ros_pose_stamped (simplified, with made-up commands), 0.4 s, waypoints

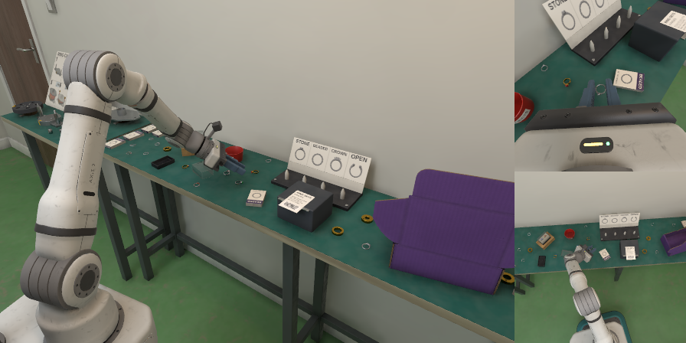R 648 -73 874, 42 -68 -61, -85 -53 0, 20. Base. Camera -222 -592 1442, 77 41 -50, 45 -89 -3
pose: {position: {x: 0.6481, y: -0.0735, z: 0.8736}, orientation: {x: 0.784, y: -0.435, z: 0.387, w: 0.216}}
gripper: {position: 0.0196}
base: {forward: 0.0000, left: 0.0000, turn_left: 0.000}

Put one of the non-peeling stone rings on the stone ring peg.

pose: {position: {x: 0.7067, y: -0.1552, z: 0.8947}, orientation: {x: 0.810, y: -0.365, z: 0.418, w: 0.189}}
gripper: {position: 0.0170}
